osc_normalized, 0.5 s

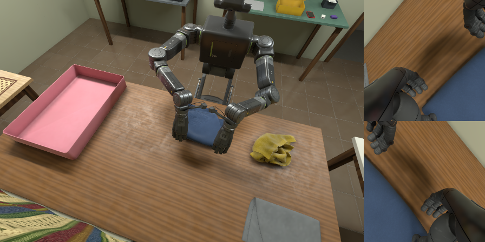R 640 -87 58, -25 -6 -97, 94 20 -26, 47, tips 15 16 124, 21 78 125, 4 78 125, -12 79 122, -28 80 109. L 650 105 59, -25 5 -97, -94 20 26, 48, tips 15 -16 124, 21 -78 125, 4 -79 126, -12 -79 121, -28 -81 109. Base. Camera 1117 31 870, -55 -15 -82, -29 96 2

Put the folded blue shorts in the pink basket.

[0.027, 0.002, -0.133, 0.000, 0.000, 0.000, 0.02, 0.000, 0.000, 0.000, 0.000, 0.000, 0.000, 0.000, 0.000, 0.000, 0.000, 0.000, 0.000, 0.000, 0.000, 0.000, 0.009, -0.003, -0.138, 0.000, 0.000, 0.000, 0.00, 0.000, 0.000, 0.000, 0.000, 0.000, 0.000, 0.000, 0.000, 0.000, 0.000, 0.000, 0.000, 0.000, 0.000, 0.000, 0.000, 0.000, 0.000]
